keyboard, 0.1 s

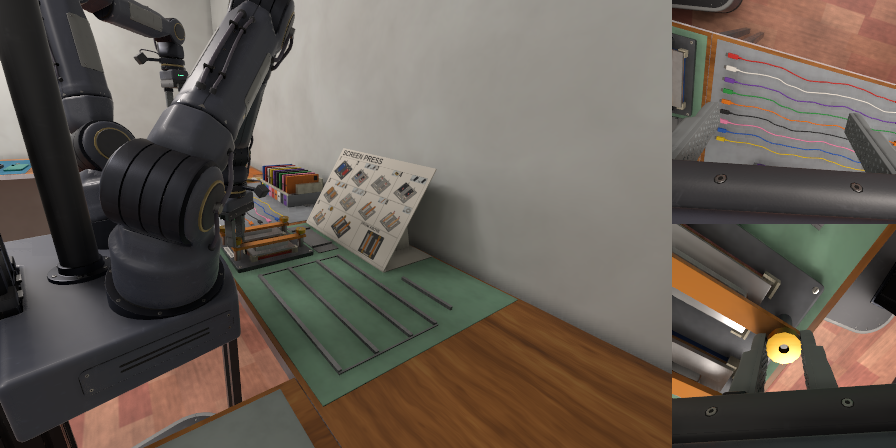R -246 338 761, -1 100 0, -31 0 -95, 27. L -495 43 1059, 0 100 0, -70 0 72, 110. Base. Camera 408, 1 35 94, 100 -4 0

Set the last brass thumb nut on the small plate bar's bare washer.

R> e12 x6
